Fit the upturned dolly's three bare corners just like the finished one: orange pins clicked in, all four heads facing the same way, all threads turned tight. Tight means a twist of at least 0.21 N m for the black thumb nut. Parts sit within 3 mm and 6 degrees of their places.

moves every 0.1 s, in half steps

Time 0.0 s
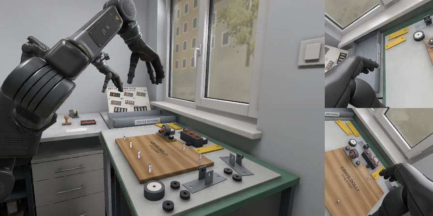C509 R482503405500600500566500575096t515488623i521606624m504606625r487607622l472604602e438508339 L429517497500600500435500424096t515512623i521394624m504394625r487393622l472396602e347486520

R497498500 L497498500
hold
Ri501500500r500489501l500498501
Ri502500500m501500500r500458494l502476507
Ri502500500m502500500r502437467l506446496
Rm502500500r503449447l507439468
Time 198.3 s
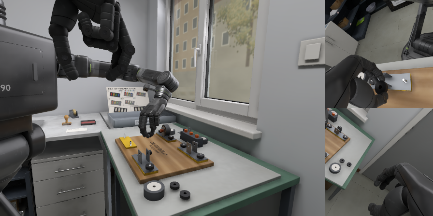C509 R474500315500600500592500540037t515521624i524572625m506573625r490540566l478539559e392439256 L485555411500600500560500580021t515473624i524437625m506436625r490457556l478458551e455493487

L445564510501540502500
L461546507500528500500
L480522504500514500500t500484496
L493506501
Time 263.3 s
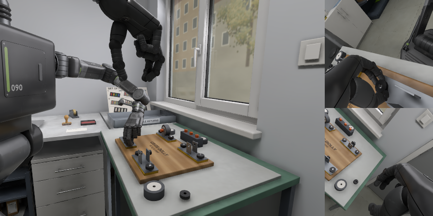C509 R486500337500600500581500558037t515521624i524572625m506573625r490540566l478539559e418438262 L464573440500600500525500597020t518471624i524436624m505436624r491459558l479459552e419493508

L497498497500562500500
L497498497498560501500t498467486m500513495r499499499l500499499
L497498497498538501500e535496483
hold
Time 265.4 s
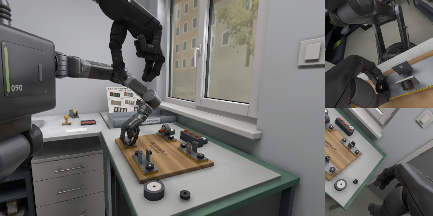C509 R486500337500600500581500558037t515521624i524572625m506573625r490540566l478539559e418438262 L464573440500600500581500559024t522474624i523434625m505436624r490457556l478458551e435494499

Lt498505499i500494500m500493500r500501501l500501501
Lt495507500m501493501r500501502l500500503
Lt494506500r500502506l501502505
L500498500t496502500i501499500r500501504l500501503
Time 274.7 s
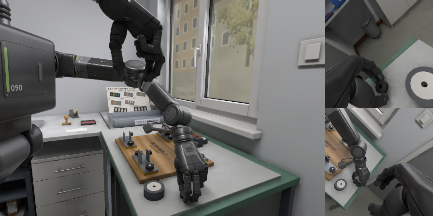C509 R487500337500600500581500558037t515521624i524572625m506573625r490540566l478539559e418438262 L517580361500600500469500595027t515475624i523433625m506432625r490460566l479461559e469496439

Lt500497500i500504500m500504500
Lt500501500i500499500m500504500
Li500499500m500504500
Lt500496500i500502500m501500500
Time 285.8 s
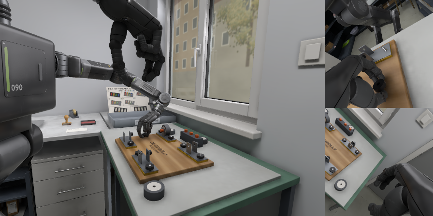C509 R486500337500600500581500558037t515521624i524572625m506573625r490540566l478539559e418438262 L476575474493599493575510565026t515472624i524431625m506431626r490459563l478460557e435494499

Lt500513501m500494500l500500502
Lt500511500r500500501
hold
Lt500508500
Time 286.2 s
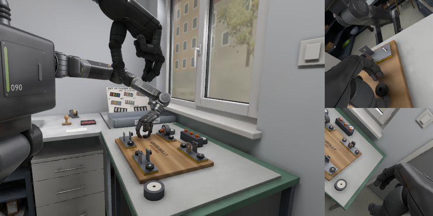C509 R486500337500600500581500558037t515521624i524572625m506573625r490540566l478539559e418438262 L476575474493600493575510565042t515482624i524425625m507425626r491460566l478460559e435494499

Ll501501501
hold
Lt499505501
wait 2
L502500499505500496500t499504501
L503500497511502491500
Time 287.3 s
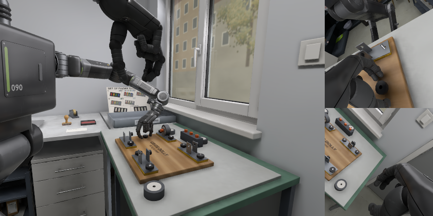C509 R487500337500600500581500558037t515521624i524572625m506573625r490540566l478539559e418438262 L477575474499600500576501565045t515485625i524425625m507425626r491460566l479461560e433492500

Lt500497500
hold
Lt500498500i500502500m500503500
Lt500494500i500504500m500506500
hold
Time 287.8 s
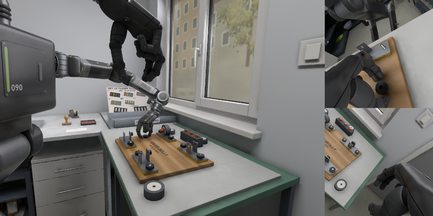C509 R487500337500600500581500558037t515521624i524572625m506573625r490540566l478539559e418438262 L477575474499600500576501565036t515479625i524427625m507429626r491460566l479461560e433492500

Lt500495500i500504500m500506500
Lt500495500i500504500m500506500
Lt500495500i500504500m500506500
Lt500495500i500504501m500506500
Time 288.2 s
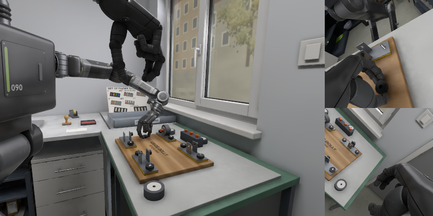C509 R487500337500600500581500558037t515521624i524572625m506573625r490540566l478539559e418438262 L477575474499600500576501565026t515474625i524432625m507435626r491460566l479461560e433492500

Lt500500499i500504500m500501499
Li500505500
Li500506500
Li500505500
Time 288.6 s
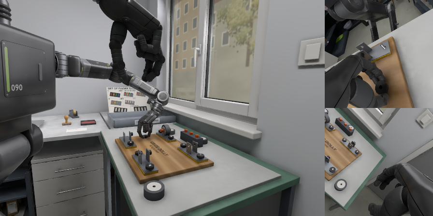C509 R487500337500600500581500558037t515521624i524572625m506573625r490540566l478539559e418438262 L477575474499600500576501565025t515476624i524437626m507435625r491460566l479461560e433492500

Lt500496500i500501500m500501500
Lt501491499i499502499m500503499r499499498l500500498
Lt501489498i499503498m500505499r500500497l500500497
Lt501489498i499505498m499505498l501500497
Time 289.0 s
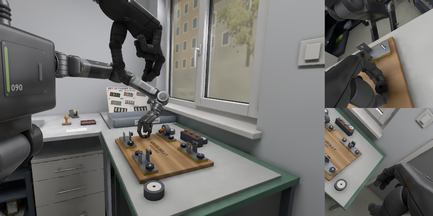C509 R487500337500600500581500558037t515521624i524572625m506573625r490540566l478539559e418438262 L477575474499600500576501565023t515474624i524437625m507436625r490460564l479461557e433492500

Lt501489497i499506498m499506498r500500497l501499497
Lr500500497
L499494498t501488497i499507498m500506498l500500498
L499488498r500500497l500500498
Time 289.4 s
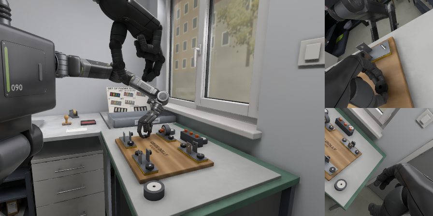C509 R487500337500600500581500558037t515521624i524572625m506573625r490540566l478539559e418438262 L477575474499600500576501565022t515473624i524437625m506436625r491460561l479460555e433492500

L497474500500498500500e495484504
L493460498500494500500r500499497l500499498
L477442491500482500500
L457432487500470500500
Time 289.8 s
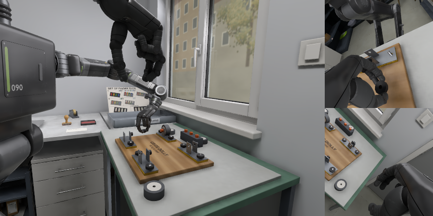C509 R487500337500600500581500558037t515521624i524572625m506573625r490540566l478539559e418438262 L474566473499600500570501572022t515473624i524437625m506436625r491459558l479460552e429488503

L433444484500462500500r499499498l500499499
L418466478500460500500t501486497i499507498m500507498
L414492477500460500500t501485496i499508498m500508497l500499499
L419510477500462500500t501486497i499507498m500507498r500498499
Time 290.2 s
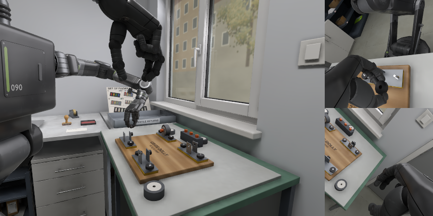C509 R486500337500600500581500558037t515521624i524572625m506573625r490540566l478539559e418438262 L458561469500600500547500588022t515473624i524438625m507436625r490458556l478458551e408488511

L436524481498468501500t501488497i499506498
L459530486498476501500
L479522491500486500500
hold
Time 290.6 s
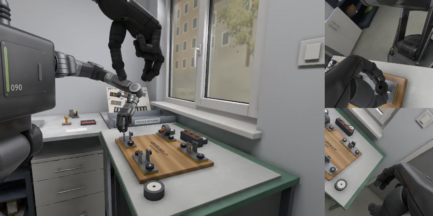C509 R486500337500600500581500558037t515521624i524572625m506573625r490540566l478539559e418438262 L450566467500600500533500594022t515474624i524438625m507436625r490457556l478458551e396490513

hold
L500498500
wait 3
L502500499
hold
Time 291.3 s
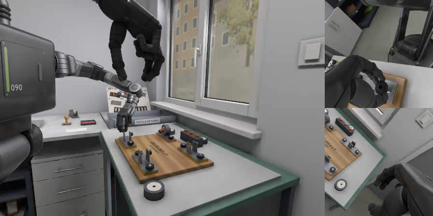C509 R486500337500600500581500558037t515521624i524572625m506573625r490540566l478539559e418438262 L450566467500600500533500594022t515474624i524438625m507436625r490457556l478458551e396490513

hold
hold
L500506500497500500500
L503514500496500498500
L502518499497500497500
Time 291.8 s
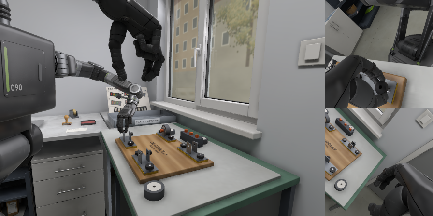C509 R486500337500600500581500558037t515521624i524572625m506573625r490540566l478539559e418438262 L451567467500600498533502594022t515474624i524438625m507436625r490457556l478458551e396490513

L502518499497500497500
L499520498
L499522498500504500500
L502514499500528500500
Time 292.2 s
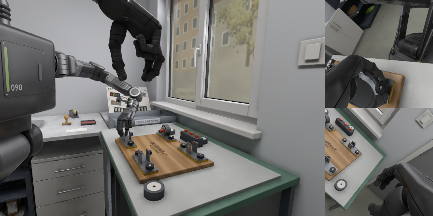C509 R486500337500600500581500558037t515521624i524572625m506573625r490540566l478539559e418438262 L451572467501600497534502594022t515474624i524438625m507437625r490457556l478458551e398490513

L502504499500554500500t502486497i499505499e559494492
L500504500500570500500t501484496i499506499m499507497
L501504502500570500500t501482495i499507498
L500504500501546502500t500482495m500508497
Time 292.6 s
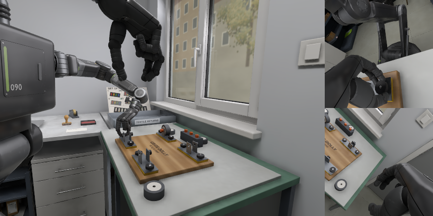C509 R486500337500600500581500558037t515521624i524572625m506573625r490540566l478539559e418438262 L451572467500600496570502571021t516474624i524438625m506438625r490457556l478458551e409489511

hold
L500504500500504500500i498508498m500508497
L500504500
hold
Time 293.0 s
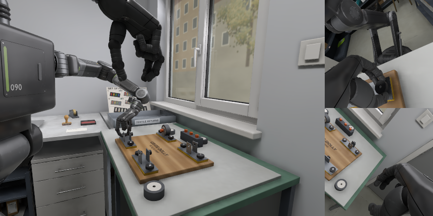C509 R486500337500600500581500558037t515521624i524572625m506573625r490540566l478539559e418438262 L451572467500600497576502565023t516474624i524437625m507437625r490457556l478458551e411489510

Lt499487497i499506498m500506498
Lt500496499i500502499m500502499
L502502499t500501500i500499500m500499500
L499502498t500501500i500499500m500499500
L497502497t500502500i500498500m500498500
L496502495t500502500i500498500m500498500
L493500492503500500500t500505500i500493500m500493500r500501501l500501501
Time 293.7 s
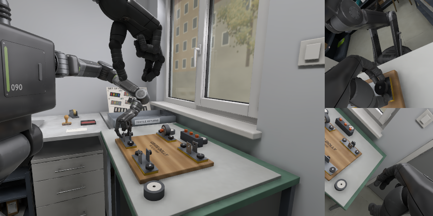C509 R486500337500600500581500558037t515521624i524572625m506573625r490540566l478539559e418438262 L450573466500600497576502565029t517478624i524435625m507434625r490457556l478458551e411490510

L491500489t499511500i500487500m500488500r500501502l500500503
L491500489t498517499i500483500m500483500r500502506l500501503
L491502489502500499500t498523499i500482500m500482500r500501504l501503504
L491502489t499516499i500485500m500484500r500501507l501502505
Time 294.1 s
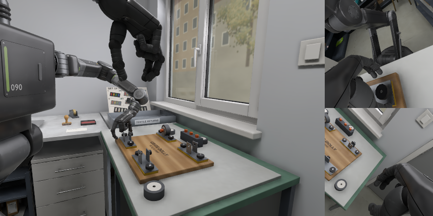C509 R486500337500600500581500558037t515521624i524572625m506573625r490540566l478539559e418438262 L448573465500600498576501565069t515499624i524414626m507415625r490459561l479461555e411490510

L489500491503500500500t500505500r500501505l500500503
L491500492t500498501r500501503l500499503
L495500494r500500502l500500502
hold
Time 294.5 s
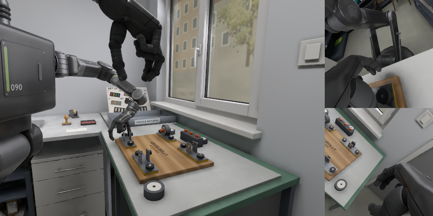C509 R486500337500600500581500558037t515521624i524572625m506573625r490540566l478539559e418438262 L447573463500600500576500565078t515501624i524408625m507408625r490460566l478461559e410490511

Lt500498500
hold
L499498498t500497500
L496494495
L492490491
L498492476
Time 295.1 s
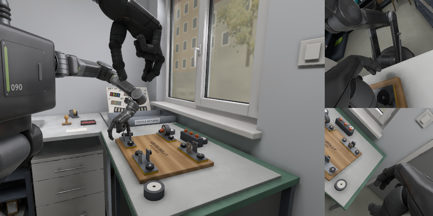C509 R486500337500600500581500558037t515521624i524572625m506573625r490540566l478539559e418438262 L446573463500600499576500565077t515500624i524408625m507408625r490460566l478461560e410490511

L500494463t500498500
L490496458e517494496
L473498465t500494501
L460498481t501493501
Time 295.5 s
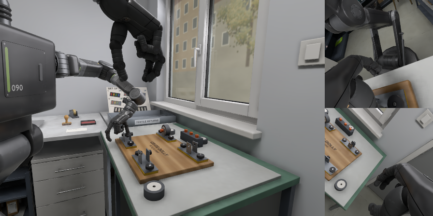C509 R487500337500600500581500558037t515521624i524572625m506573625r490540566l478539559e418438262 L445572456500600500576500565080t512503624i524408625m507408625r490460566l478461560e412489510

L456498504t503492501
L465498527t506493501
L481500540t508498501
L506500540t508503500
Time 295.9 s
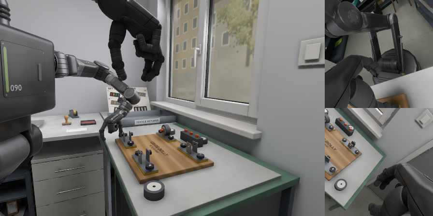C509 R486500337501600500581500558037t515521624i524572625m506573625r490540566l478539559e418438262 L438572459500600499576500565068t514491625i524408625m507407625r490460566l478461560e404490512

L526500533t505506500
L540500516t502507499
L544500493t498508499
L535498473t495507499
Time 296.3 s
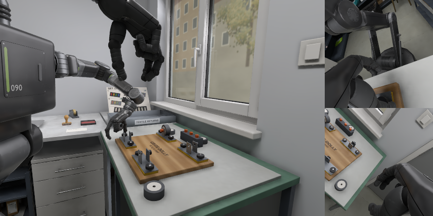C509 R486500338500600500581500558037t515521624i524572625m506573625r490540566l478539559e418438262 L444572463500600499575501566074t523497624i524408625m507407625r490460566l478461560e408490511

L517498459t492505500
L495498457t490500500
L474498464t490496500
L460496481t494493501
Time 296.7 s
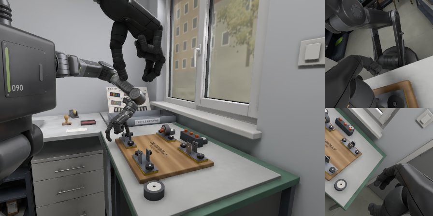C509 R487500337500600500581500558037t515521624i524572625m506573625r490540566l478539559e418438262 L445572456500600500576500565082t512505623i524408625m507407625r490460566l478461560e412490510

L454498502t499493501
L464498523t503493501
L480500538501498502500t508495501
L503500543t512500501
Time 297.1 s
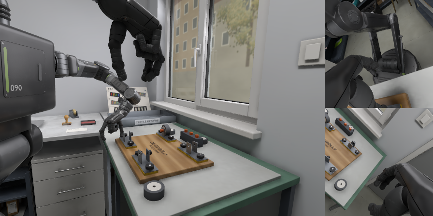C509 R486500337500600500581500558037t515521624i524572625m506573625r490540566l478539559e418438262 L438572459500600499576500565068t506491624i524408625m507407625r490460566l478461560e404490512

L524502537t512506501
L541502520t508511500e532492494
L547502496t502514499
L537498473t497512499
